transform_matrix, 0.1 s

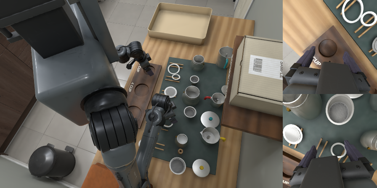R 274 -115 58, 24 0 -97, 0 -100 0, 94. L 274 216 60, 25 1 -97, 1 -100 -1, 94. Base. Camera 118 -405 970, 5 45 -89, 93 -35 -13
right matrix: 0.970 0.004 0.243 0.274 0.004 -1.000 0.002 -0.115 0.243 -0.001 -0.970 0.058; gripper: 0.094
left matrix: 0.969 0.007 0.248 0.274 0.004 -1.000 0.012 0.216 0.248 -0.011 -0.969 0.060; gripper: 0.094
base: 0.000 0.000 0.000

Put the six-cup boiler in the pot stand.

right matrix: 0.970 0.004 0.243 0.274 0.004 -1.000 0.001 -0.116 0.243 0.000 -0.970 0.058
left matrix: 0.969 0.007 0.248 0.274 0.004 -1.000 0.011 0.215 0.248 -0.010 -0.969 0.060
base: 0.002 -0.002 0.002
